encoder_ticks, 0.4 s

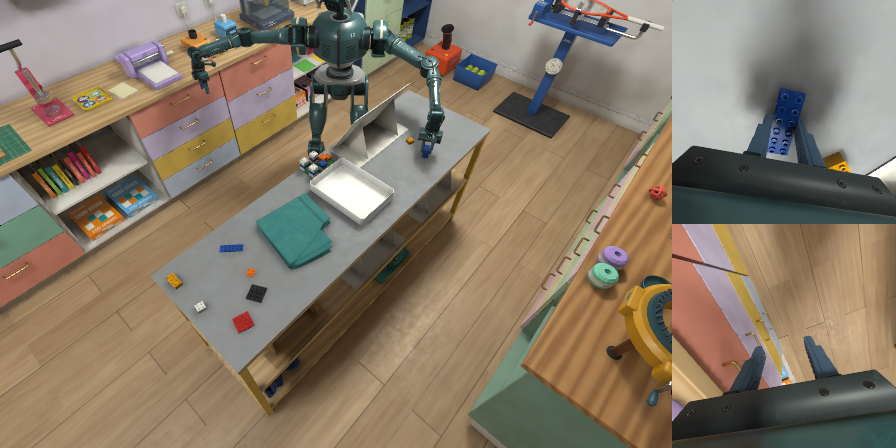R joints 120 111 -113 58 -102 88 -3, 146 -772 857, 1 -1 -100, 74 67 0, 54. L joints 83 51 -101 52 97 -74 -13, 545 476 812, 0 -1 -100, -23 -97 1, 31. Torso joints 356. Base. Camera 2036 78 2114, -60 -3 -80, -5 100 1
3413,3316,761,2711,892,3048,2014,54,2989,2633,899,2642,3153,1205,1899,31,356,0,0,2048

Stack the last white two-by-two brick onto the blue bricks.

3386,3313,832,2727,877,3095,2020,54,3078,2666,894,2701,3147,1128,1925,22,356,0,0,2048
